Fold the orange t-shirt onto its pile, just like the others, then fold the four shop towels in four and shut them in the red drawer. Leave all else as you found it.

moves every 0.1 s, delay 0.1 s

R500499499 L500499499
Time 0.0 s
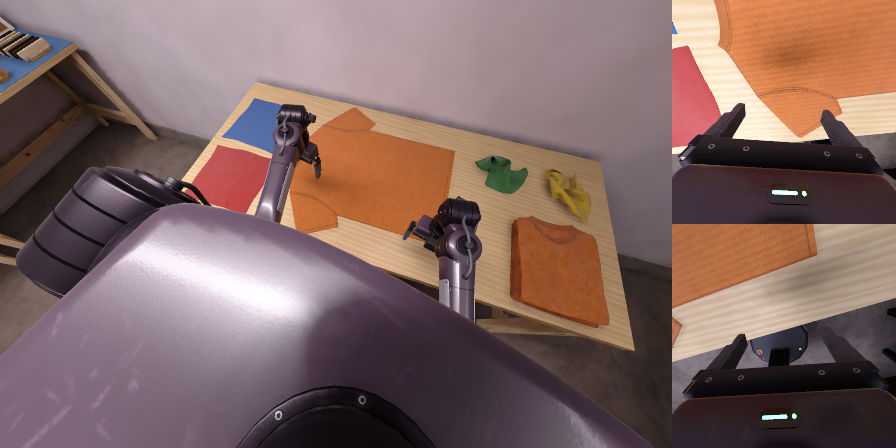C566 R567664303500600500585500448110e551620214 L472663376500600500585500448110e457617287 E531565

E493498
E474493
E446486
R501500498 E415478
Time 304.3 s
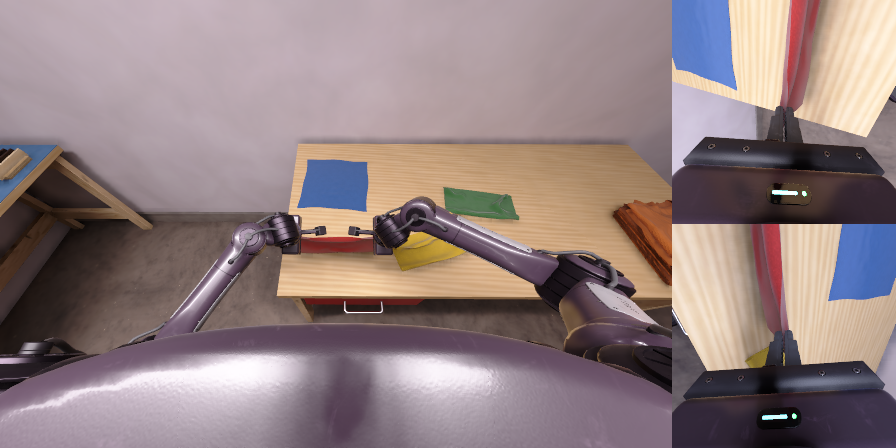C558 R533666334500591541501459591002e603593272 L468666335500591541499541409002e414617244 E500558

R500517482506500500500 L500518482505500500500
R500517481506500500500 L500518482505500500500
R500517481505500501500 L500518481506500500500
R499517482505500501500 L500517481506500500500
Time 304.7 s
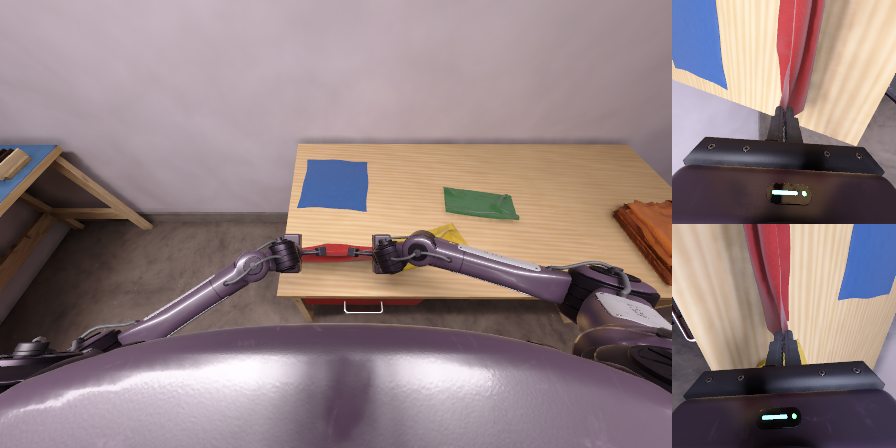C558 R533673328501588547500453588002e607591267 L468673328500588547499547412002e399608246 E500558

R499517482506500500500 L500517481505500500500
R500517481506500500500 L500517481505500500500
R500516481506500500500 L500516481506500500500
R500516481506500500500 L499516481506500500500
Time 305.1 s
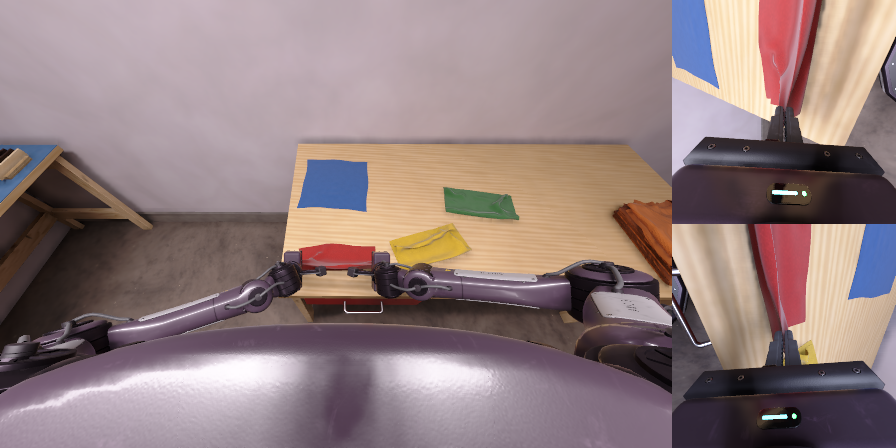C558 R533682319501584554500446584002e608590268 L468682320500584554499554416002e394603250 E500558

R500516481506500500500 L499516480505500500500
R500515481505500500500 L500516480505500500500
R500513479505501500500 L500514479505500500500
R500511479505501500500 L500511479505500500500
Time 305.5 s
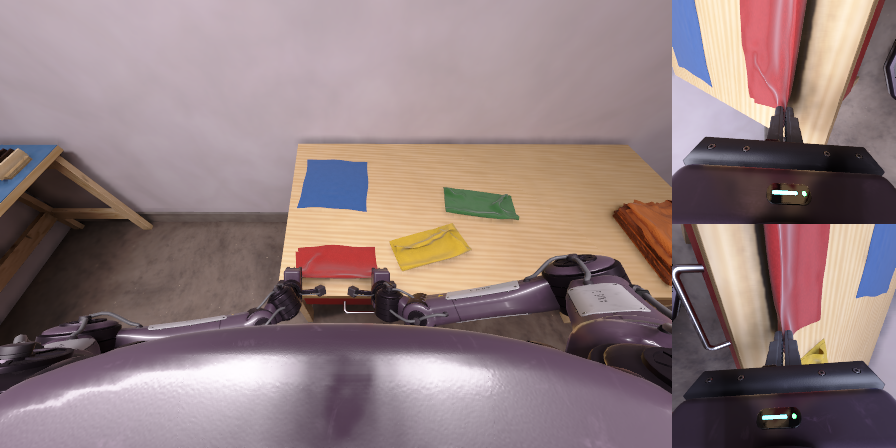C558 R533690310501579561500439579002e603592273 L468690311501579561499561421002e396604251 E500558

R500506487 L500506486
R500501495
hold
hold
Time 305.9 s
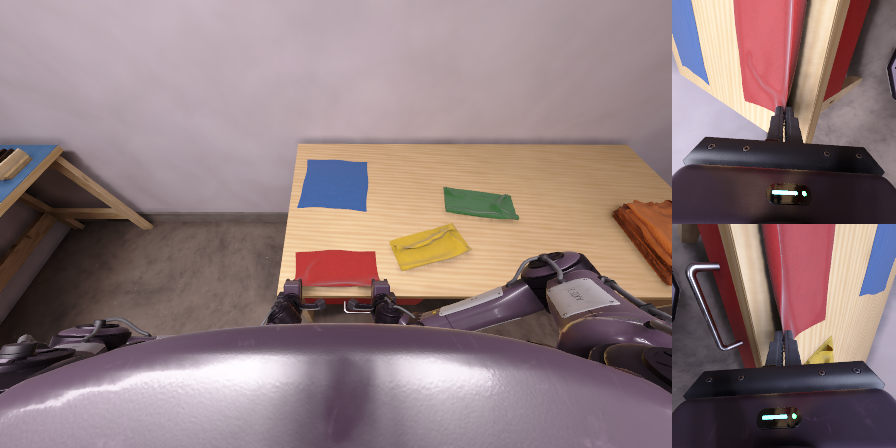C558 R533693305501577564500436577002e598595275 L468693306501577564499564423002e398606250 E500558

hold
hold
hold
L500499499
hold
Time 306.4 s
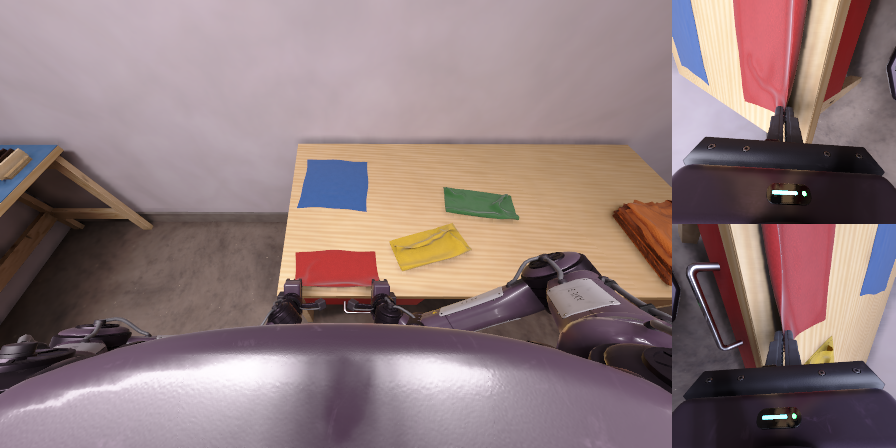C558 R533693305501577564501436577002e598594275 L468693306501577564499564423002e398606249 E500558

hold
R500499499501500501514e502501496 L500499499501500500514
Re503503494 L500499498
R501499498 L501498497
R500497496e503502495 L500497497
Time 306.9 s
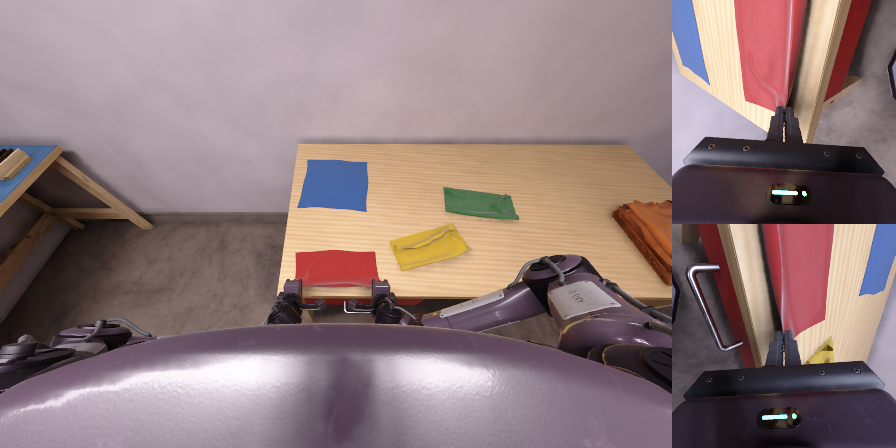C558 R533693305500576565501435576004e599595274 L468693306501576564499564424002e398606249 E500558

R500493494e503500495 L500494495
R500489491e504500495 L500489491
R500484486e504501494 L500484485
R499480484500500500534e505501494 L499480484499500500534
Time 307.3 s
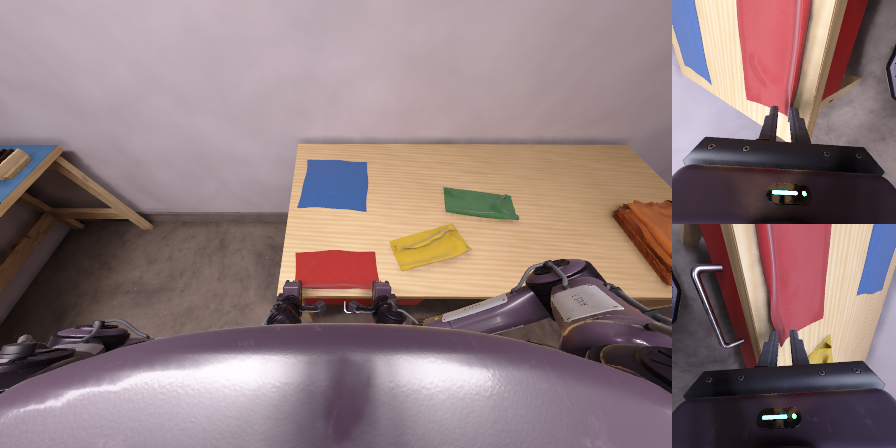C558 R533690303500576565501435576016e600596272 L468690303501576564499564424016e397605249 E500558

R496476495498500500500e509495496 L496476495498500501500
R493475509496501500500 L494474510496501501500
R491476519494501500500 L492476520494501501500
R490478523494501501500 L491478523494501500500
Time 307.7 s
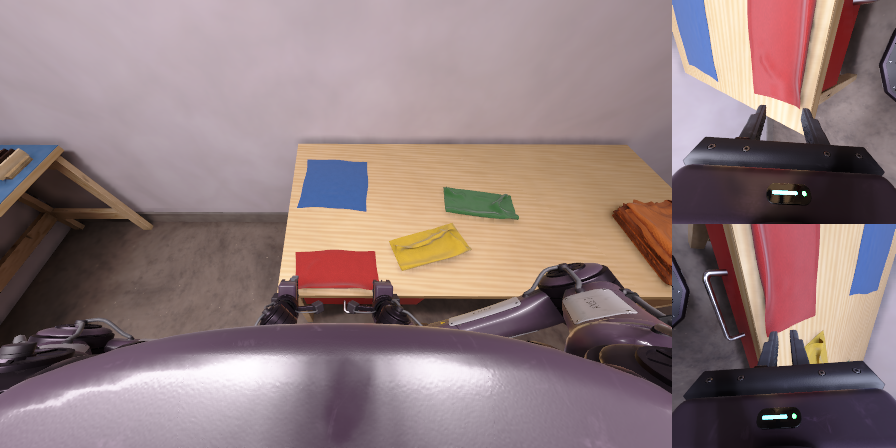C558 R532680302501579562502438578016e604593270 L467680302501579562498562421050e392601250 E500558

R490479523494501501500 L492479523495501500500
R491480520495501501500e506510474 L492480520495501501500
R493481518495501501500e498517473 L493481518495502501500
R492481519495501501500 L493482518495502501500
